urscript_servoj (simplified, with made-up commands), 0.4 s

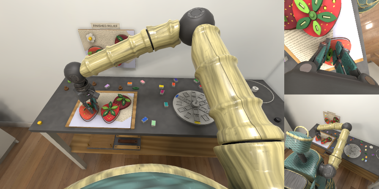R joints 107 7 70 103 103 70 51, 603 196 57, 0 -1 -100, -63 78 -1, 18. Torso joints 562. Base. Head -8 46. Camera 130 -11 612, 69 -10 -72, -14 -99 0
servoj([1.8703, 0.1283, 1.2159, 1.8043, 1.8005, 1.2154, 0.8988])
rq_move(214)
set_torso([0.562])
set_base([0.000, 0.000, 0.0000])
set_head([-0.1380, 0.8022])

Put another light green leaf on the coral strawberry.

servoj([1.8645, 0.1265, 1.2097, 1.8045, 1.7932, 1.2091, 0.9015])
rq_move(228)
set_base([0.000, 0.000, -0.0002])
